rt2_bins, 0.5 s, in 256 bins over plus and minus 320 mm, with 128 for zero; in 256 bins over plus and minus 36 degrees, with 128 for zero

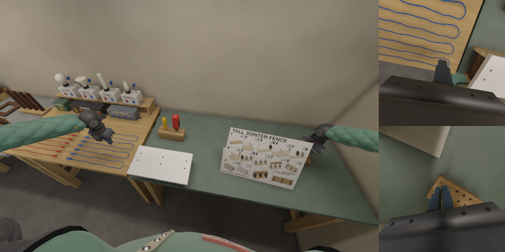R 671 -677 87, 0 1 -100, 92 39 1, 6. L 606 505 184, 9 -1 -100, -11 -99 0, 0. Base. Camera 140 4 866, 67 5 -74, 7 -100 0

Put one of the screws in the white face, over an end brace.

0 149 148 150 127 127 128 255 128 128 128 128 128 128 255 128 128 128
